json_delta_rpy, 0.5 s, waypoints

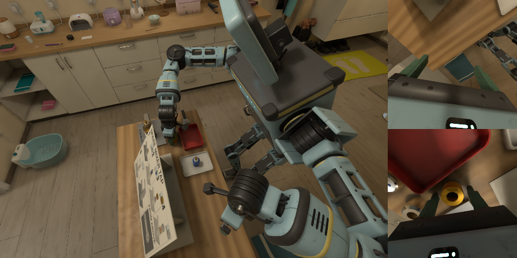R 496 -110 21, 0 -1 -100, 39 92 -1, 68. L 383 371 239, 0 0 -100, -78 -63 0, 110. Base. Camera 515 457 825, -15 -59 -80, -96 28 -3

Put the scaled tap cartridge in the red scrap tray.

{"right": {"position": {"x": -0.1, "y": -0.6, "z": 38.4}, "rotation": {"roll": 0.0, "pitch": 0.0, "yaw": -6.0}, "grip": 0.54}}
